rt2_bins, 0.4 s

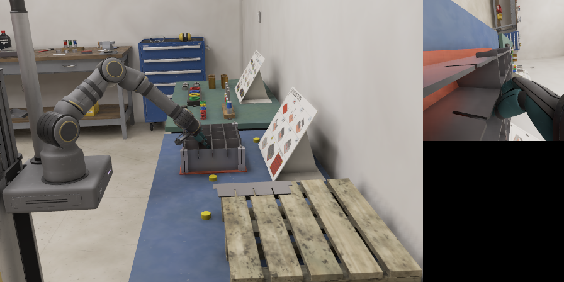R 533 352 853, 57 10 -81, -10 99 6, 0, tips 13 32 105, 20 45 106, 7 44 106. Base. Camera 493 -1344 1444, 3 95 -32, 100 -5 -3

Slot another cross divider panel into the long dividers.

0 128 128 128 128 128 128 221 128 122 127 128 133 127 128 134 127 128 128 128
